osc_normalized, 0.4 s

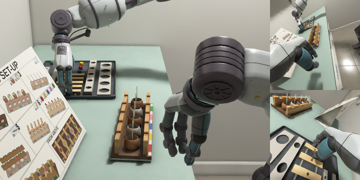R 820 -332 28, 0 0 -100, 22 98 0, 15, tips 22 41 153, 33 77 154, 9 76 155. L 638 349 142, 0 0 -100, -15 99 0, 20, tips 21 -38 153, 30 -78 155, 6 -78 154. Base. Camera 923 974 559, -25 -89 -38, -96 26 2

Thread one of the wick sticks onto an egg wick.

[-0.016, 0.049, 0.117, 0.000, 0.000, 0.000, 0.99, 0.000, 0.000, 0.000, 0.000, 0.000, 0.000, 0.000, 0.000, 0.000, 0.000, 0.000, 0.000, 0.000, 0.000, 0.000, 0.66, 0.000, 0.000, 0.000, 0.000, 0.000, 0.000, 0.000, 0.000, 0.000, 0.000, 0.000, 0.000]
